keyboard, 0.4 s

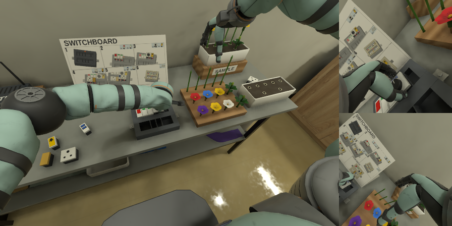R 134 227 408, 0 100 0, -30 0 95, 81, tips 13 -10 103, 18 89 104, 3 90 105. L -32 501 400, -2 100 -1, 26 0 -97, 40, tips 14 -13 105, 17 -65 105, 3 -65 105. Base. Camera 552, 3 80 59, 100 -4 0

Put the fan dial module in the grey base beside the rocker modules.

L> f4 x15 thumb -1 3 0 index 0 -1 1 middle 0 -1 0
